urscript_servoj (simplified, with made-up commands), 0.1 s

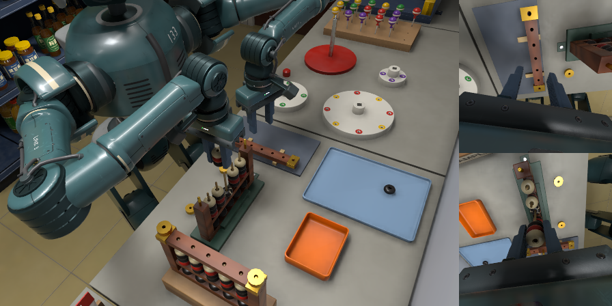R joints 99 27 -81 115 -77 98 -10, 351 -53 192, 0 1 -100, -98 -17 -1, 27. L joints 106 46 -99 135 99 -84 77, 305 140 125, 1 0 -100, -18 -98 0, 42. Torso joints 375. Base. Camera 743 -386 744, -51 47 -72, 74 67 -8
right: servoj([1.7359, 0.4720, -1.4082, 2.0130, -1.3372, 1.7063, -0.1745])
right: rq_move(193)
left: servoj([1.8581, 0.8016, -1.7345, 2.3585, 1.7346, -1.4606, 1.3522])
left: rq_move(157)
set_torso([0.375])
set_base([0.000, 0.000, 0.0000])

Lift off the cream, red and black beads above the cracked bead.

right: servoj([1.7349, 0.5838, -1.3843, 2.1040, -1.3108, 1.7232, -0.1909])
right: rq_move(222)
left: servoj([1.9062, 0.7946, -1.6594, 2.3308, 1.8370, -1.5181, 1.1822])
